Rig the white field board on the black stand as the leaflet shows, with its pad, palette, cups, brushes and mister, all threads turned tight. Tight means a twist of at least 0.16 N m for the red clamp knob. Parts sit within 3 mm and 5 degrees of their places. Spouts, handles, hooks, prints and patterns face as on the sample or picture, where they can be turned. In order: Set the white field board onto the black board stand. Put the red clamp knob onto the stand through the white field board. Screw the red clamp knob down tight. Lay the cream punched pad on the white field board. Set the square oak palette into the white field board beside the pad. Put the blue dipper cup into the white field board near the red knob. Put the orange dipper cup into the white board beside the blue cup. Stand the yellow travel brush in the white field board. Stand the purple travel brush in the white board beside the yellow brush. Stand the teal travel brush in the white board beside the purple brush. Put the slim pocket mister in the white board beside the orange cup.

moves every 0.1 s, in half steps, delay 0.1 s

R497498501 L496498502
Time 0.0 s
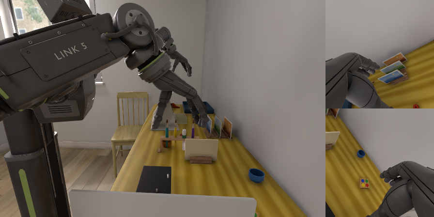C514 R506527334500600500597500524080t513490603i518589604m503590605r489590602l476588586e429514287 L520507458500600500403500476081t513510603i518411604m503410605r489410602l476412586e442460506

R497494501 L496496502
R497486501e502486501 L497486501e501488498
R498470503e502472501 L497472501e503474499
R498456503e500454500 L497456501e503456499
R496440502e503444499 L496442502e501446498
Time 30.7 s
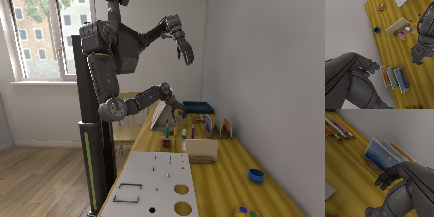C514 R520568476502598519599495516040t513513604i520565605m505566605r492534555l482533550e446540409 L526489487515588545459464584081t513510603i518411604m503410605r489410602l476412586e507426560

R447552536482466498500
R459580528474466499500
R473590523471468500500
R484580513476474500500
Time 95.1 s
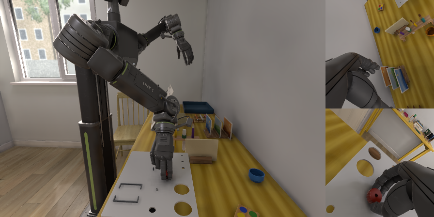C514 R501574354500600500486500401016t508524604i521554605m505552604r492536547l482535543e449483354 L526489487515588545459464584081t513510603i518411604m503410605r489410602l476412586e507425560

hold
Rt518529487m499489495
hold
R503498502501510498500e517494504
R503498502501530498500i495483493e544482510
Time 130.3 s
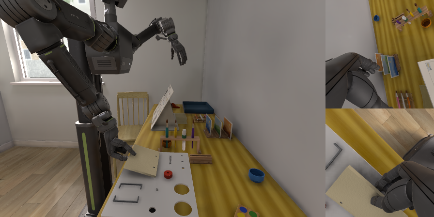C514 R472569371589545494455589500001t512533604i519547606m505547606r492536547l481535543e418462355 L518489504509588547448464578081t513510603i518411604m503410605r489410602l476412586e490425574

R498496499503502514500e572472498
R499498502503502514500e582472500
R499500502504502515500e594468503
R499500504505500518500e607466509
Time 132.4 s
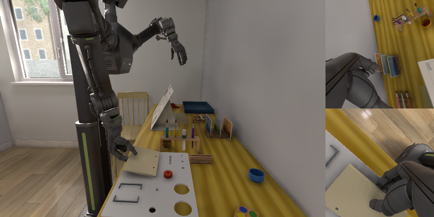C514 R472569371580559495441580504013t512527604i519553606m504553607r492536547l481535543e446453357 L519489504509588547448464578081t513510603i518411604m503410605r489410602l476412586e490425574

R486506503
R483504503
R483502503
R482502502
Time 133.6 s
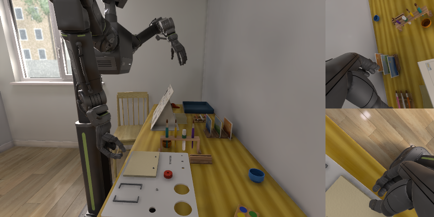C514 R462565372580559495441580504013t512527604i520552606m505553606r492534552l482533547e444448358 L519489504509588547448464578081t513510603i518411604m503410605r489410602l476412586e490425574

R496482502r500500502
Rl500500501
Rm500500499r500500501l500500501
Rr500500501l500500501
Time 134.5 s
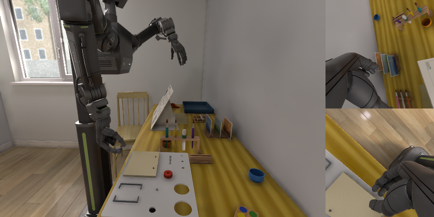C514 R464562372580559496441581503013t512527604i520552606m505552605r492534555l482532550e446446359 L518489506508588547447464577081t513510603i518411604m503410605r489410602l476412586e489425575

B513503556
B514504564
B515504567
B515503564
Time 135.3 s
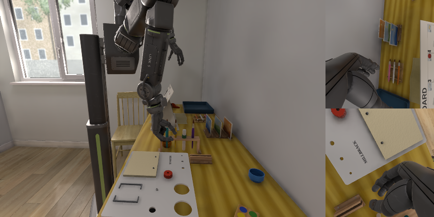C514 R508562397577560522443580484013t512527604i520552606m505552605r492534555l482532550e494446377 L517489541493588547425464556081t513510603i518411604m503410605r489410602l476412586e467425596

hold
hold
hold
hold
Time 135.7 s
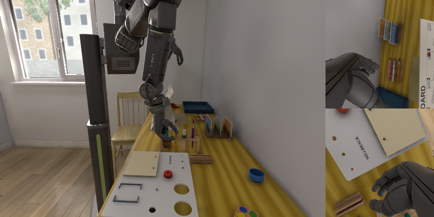C514 R508562397577559522443580484013t512527604i520552606m505552605r492534555l482532550e497446379 L517489541493588547425464555081t513510603i518411604m503410605r489410602l476412586e466425597

hold
hold
hold
hold
hold
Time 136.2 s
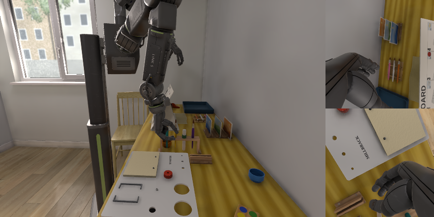C514 R509562397577559522443580484013t512527604i520552606m505552605r492534555l482532550e497446379 L517489541492588547425464555081t513510603i518411604m503410605r489410602l476412586e466425597

Re492498494
Re481500489
R497496501500498500500t501496500i500504499m500503500
R499490497498494499500t501490500i500509499m500509500e484490494
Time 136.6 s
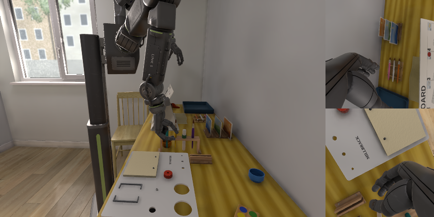C514 R509562397577559522443580484013t512527604i520552606m505552605r492534555l482532550e496446378 L517489541492588547425464555081t513510603i518411604m503410605r489410602l476412586e466425597

R504478491496486499500t500486500i500514500m500514500e494474506
R511464483491476499500t500483500i500517500m500516500e497456515
R517450475487466498500t500482500i500517500m500517500e498442525
R523440470485458497500t500485500i500514500m500514500e493430529
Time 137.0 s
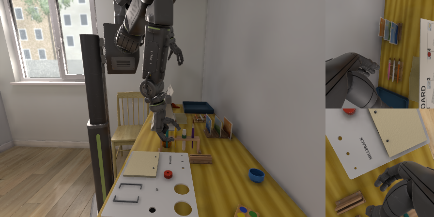C514 R509560396576560526444580479041t513513605i520566605m505566605r492534555l482532550e494442378 L517489541492588547425464555081t513510603i518411604m503410605r489410602l476412586e466425597

R525436464483454496500
R528440459483452496500
R533446455483452496500
R539456446483452496500
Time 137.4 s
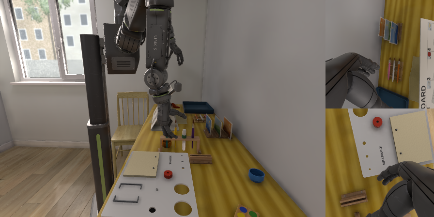C514 R513550391569561539453578459069t512498605i520580605m505580605r492534555l482532550e492431382 L517489541492588547425464555081t513510603i518411604m503410605r489410602l476412586e466425597

R543466440483452496500
R545472436483452496500
R546476435483452496500e386536447
R549482434483452496500e403552451
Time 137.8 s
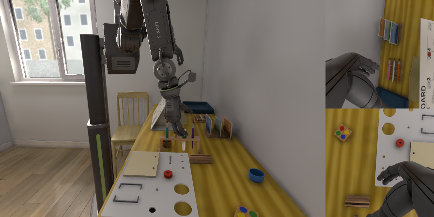C514 R520544383558564551468575442070t512498605i520580605m505580605r492534555l482532550e480428379 L517489541492588547425464555081t513510603i518411604m503410605r489410602l476412586e466425597

R551488435483452496500e433560460
R552496436483452496500e462564467
R552502436482452498500e480564472
R552506436481452497500
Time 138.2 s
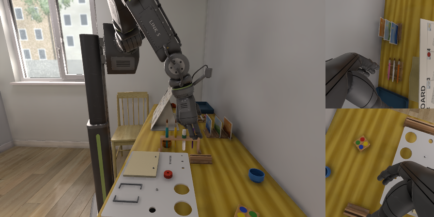C514 R528543372544568558487569429070t512498605i520580605m505580605r492534555l482532550e466437372 L517489541492588547425464555081t513510603i518411604m503410605r489410602l476412586e466425597

R550510437478454497500
R547516440475456498500
R546522442472458498500
R547528445469460499500
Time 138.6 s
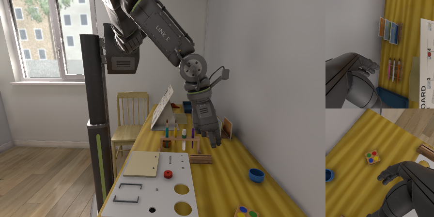C514 R536545362529574560507561421070t512498605i520580605m505580605r492534555l482532550e467447369 L517489541492588547425464555081t513510603i518411604m503410605r489410602l476412586e466425597

R546532446468462498500
R545536448465462498500
R541540450463462497500
R537548455463462497500
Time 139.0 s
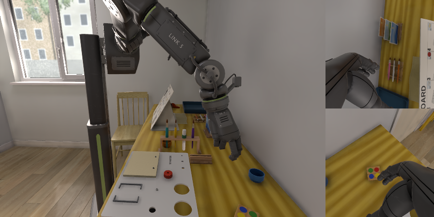C514 R543550353517583552526548416070t512498605i520580605m505580605r492534555l482532550e473454368 L517489541492588547425464555081t513510603i518411604m503410605r489410602l476412586e466425597

R534554460465462498500
R532558464465462498500
R530562467465462498500
R525566471465462498500
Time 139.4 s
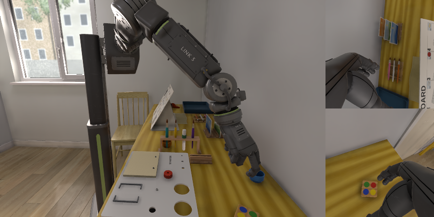C514 R549558345508592538544531416070t512498605i520580605m505580605r492534555l482532550e480463368 L517489541492588547425464555081t513510603i518411604m503410605r489410602l476412586e466425597

R520570477465462498500
R516574484465460498500
R511576488465462498500
R508576491465462498500
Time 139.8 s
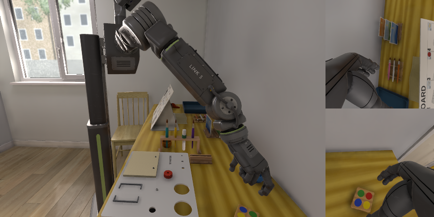C514 R553570340502598521562516423070t512498605i520580605m505580605r492534555l482532550e486473370 L517489541492588547425464555081t513510603i518411604m503410605r489410602l476412586e466425597

R506570494468466498500
R506556499475472498500
R502540501484480499500
R499522502491488499500
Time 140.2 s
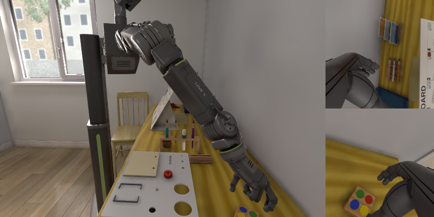C514 R554581338500600504576503435070t512498605i520580605m505580605r492534555l482532550e490482373 L517489541492588547425464555081t513510603i518411604m503410605r489410602l476412586e466425597

R499510502
hold
hold
hold
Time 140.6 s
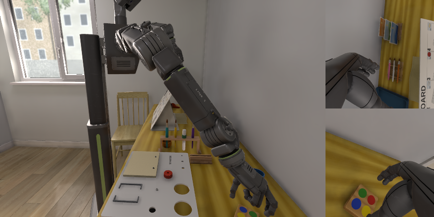C514 R555584338500600500579500439070t512498605i520580605m505580605r492534555l482532550e490485374 L517489541492588547425464555081t513510603i518411604m503410605r489410602l476412586e466425597

R496508502
R496520502
R496538502
R498552503t500502500i500497500m500497500
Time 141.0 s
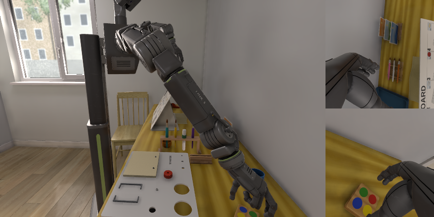C514 R554587338500600500579500439070t512498605i520580605m505580605r492534555l482532550e491488375 L517489541492588547425464555081t513510603i518411604m503410605r489410602l476412586e466425597

R498550503t500504500i500495500m500495500
R498540503t500504500i500495500m500495500
R499522502t500504500i500495500m500495500
Rt500504500i500495500m500495500
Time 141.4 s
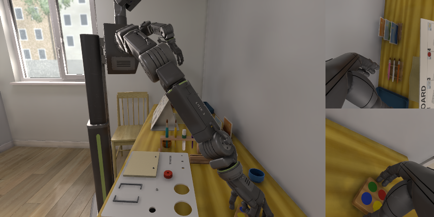C514 R554594338500600500579500439061t513502605i520575605m505575605r492534555l482532550e493494379 L517489541492588547425464555081t513510603i518411604m503410605r489410602l476412586e466425597

Rt500504500i500495500m500495500
Rt500504500i500495500m500495500
Rt500504500i500495500m500495500
Rt500501500i500499500m500499500
Rt500507500i499498500m500498500r500500499l500501499
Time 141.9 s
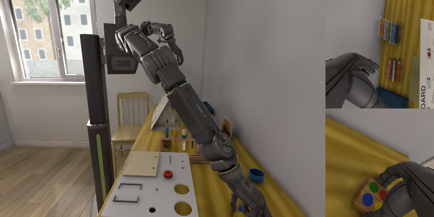C514 R555595338500600500579500439051t513506605i520569605m505570605r492534555l482533549e494496380 L517489541492588547425464555081t513510603i518411604m503410605r489410602l476412586e466425597

R496498502t501514499i499495499m500496499r500500497l500500498
Rt501517499i499493500m500494499
Rt501515499m500493499r500500497l501500498
Rt500516498i500491499m500491498l501501498
Rr500500498
Rr500500498l500500498
R496498502
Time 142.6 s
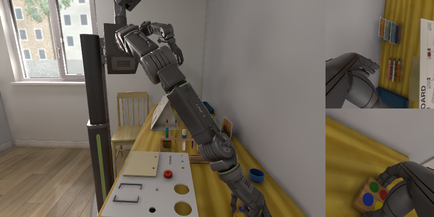C514 R555595338500600500579500439049t512507604i520569605m506569605r492534551l483533546e494496380 L517489541492588547425464555081t513510603i518411604m503410605r489410602l476412586e466425597

Rt501517499m499492499r500500498l500500498
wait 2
R495490504t502517499r500501499l500501499
R492482502500502500500
R482462502500506500500
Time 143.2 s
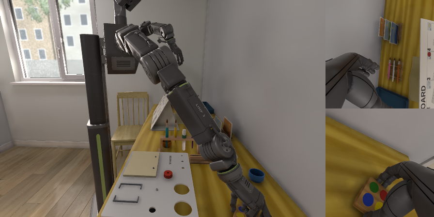C514 R554595338500600500579500439049t512507605i520569605m505569605r492534549l482534544e494496380 L517489541492588547425464555081t513510603i518411604m503410605r489410602l476412586e466425597

R468440500500514500500
R446420502500524500500r499501499l500501499
R426406503498532499500
R407404505498538499500
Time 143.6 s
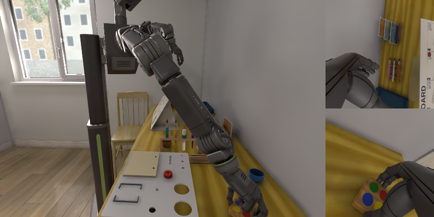C514 R550588337499600500575501433049t513506605i520569605m505569605r492535548l482534543e488487374 L517489541492588547425464555081t513510603i518411604m503410605r489410602l476412586e466425597

R392410507499542497500
R378422505501544498500
R368434503502546501500
R360446500502548501500
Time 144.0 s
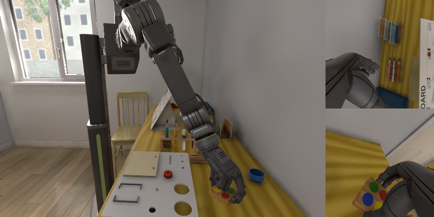C514 R535574338501600499559499419049t513506605i520569605m505569605r491535547l482535543e484466369 L517489541492588547425464555081t513510603i518411604m503410605r489410602l476412586e466425597

R353456500502548501500
R349468499502548501500e470442502
R349478499501548503500e461460498
R349492499501548503500e451476494
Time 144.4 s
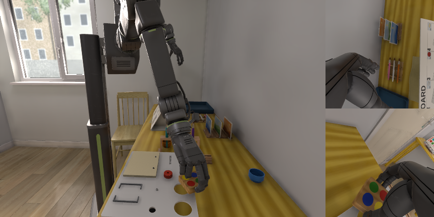C514 R514566338501600500537499407049t513506605i520569605m505569605r491535547l482535543e481453370 L517489541492588547425464555081t513510603i518411604m503410605r489410602l476412586e466425597

R349502499499548502500e442490490
R353512500500548500500e443504488
R362518501502544501500e443512488
R387520503502536501500t500517499r500501500e453518490
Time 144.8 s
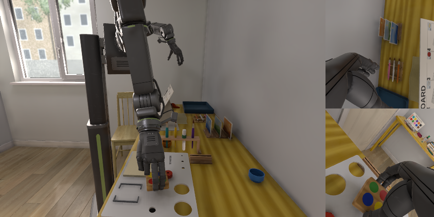C514 R491565338501600499512499401049t513506605i520569605m505569605r491535547l482535543e472450369 L517489541492588547425464555081t513510603i518411604m503410605r489410602l476412586e466425597

R416516504501526503500e461514493
R449510504501516503500e476510496
hold
R489502502
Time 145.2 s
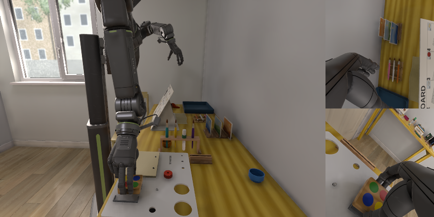C514 R476568338501600500495500400049t512506605i520569605m505569605r491536547l482535542e466452367 L517489541492588547425464555081t513510603i518411604m503410605r489410602l476412586e466425597

R494500501
hold
hold
R497500501498500503500
R498502499494500508500
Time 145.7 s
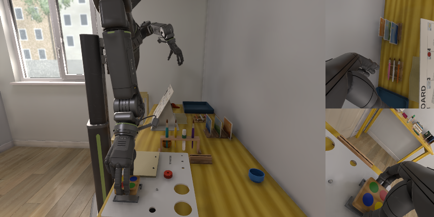C514 R475569338500600500494500400049t512506605i520569605m505569605r491536547l482535542e465452367 L517489541492588547425464555081t513510603i518411604m503410605r489410602l476412586e466425597

R501506498489502512500
R501510498488502514500
R500512500491502513500
R499512502494500508500
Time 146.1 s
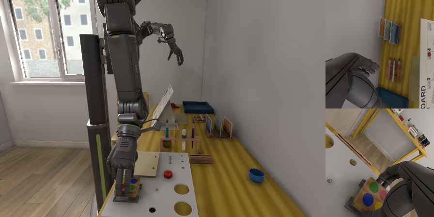C514 R475570337494600495493495400049t512506605i520568605m505569605r491536547l482535542e468454367 L517489541492588547425464555081t513510603i518411604m503410605r489410602l476412586e466425597

R501510503498500503500
R501506506501500498500
R501506503504500493500
R499506502508500488500
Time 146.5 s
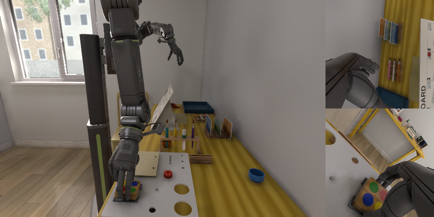C514 R475572337492599494493494400049t512506605i520568605m505569605r491536547l482535542e470456367 L517489541492588547425464555081t513510603i518411604m503410605r489410602l476412586e466425597

R497506501511500488500
R496502499511500488500
R494500498
hold
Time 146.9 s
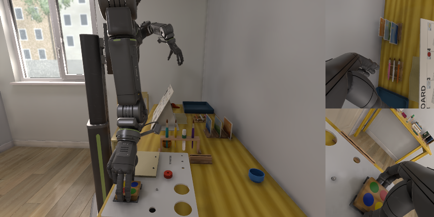C514 R475573337498600500493499400049t512507605i520569605m505569605r491536547l482535542e469456367 L517489541492588547425464555081t513510603i518411604m503410605r489410602l476412586e466425597

hold
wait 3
R497498501500498500500t501513499i499494500m500494499
Rt500504500i500498500m500498500
Rt500499500i500501500m500501500
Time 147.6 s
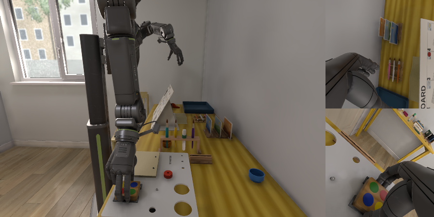C514 R475573337499600501493500400050t512507605i520569605m505569605r491536547l482535542e468456367 L517489541492588547425464555081t513510603i518411604m503410605r489410602l476412586e466425597

Rt500499500i500501500m500501500
R499490502500502500500t500499500i500502500m500502500
R502478504500500500500t500498500i500502500m500502500
R516460508500496500500t500495500i500507500m500507500r500499501l500499501
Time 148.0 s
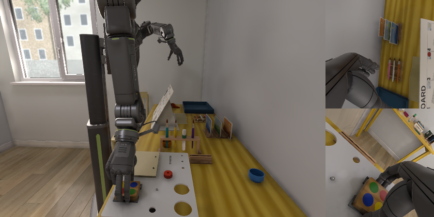C514 R475572337499600501494501400053t512504605i520571605m505571605r491536547l482535542e468455367 L517489541492588547425464555081t513510603i518411604m503410605r489410602l476412586e466425597

R536446515498492499500t500497500i500505500m500504500r500499504
R566438527498486499500t500497500i500505500m500505500r500499503l500499503
R591438537501480498500t501499500r500499505
R611444543501476498500r500499504l501499505
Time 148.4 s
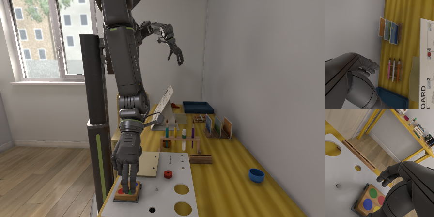C514 R480565339499600500497500400063t512501605i520577605m505576605r491535550l482534544e465449368 L517489541492588547425464555081t513510603i518411604m503410605r489410602l476412586e466425597

R622454548501474498500r500499504
R630466551501474498500r500500502l500500502
R631476552500474500500r500500501l500500502
R633484553501472498500
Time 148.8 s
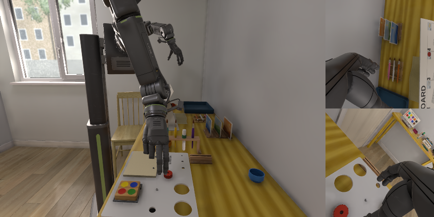C514 R499558346499600500510500401065t513500605i520578605m505578605r492534555l482533549e467445369 L517489541492588547425464555081t513510603i518411604m503410605r489410602l476412586e466425597

R633490553499472497500
R633496553499472497500
R633500553499474497500
R635506554501474498500
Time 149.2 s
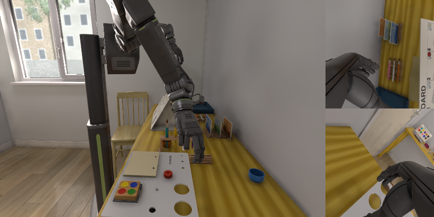C514 R521556354499600500525500403065t513500605i520578605m505578605r492534555l482533550e472451368 L517489541492588547425464555081t513510603i518411604m503410605r489410602l476412586e466425597

R633514553501474498500
R633520553499474497500
R631526552499474497500
R630534551499474497500
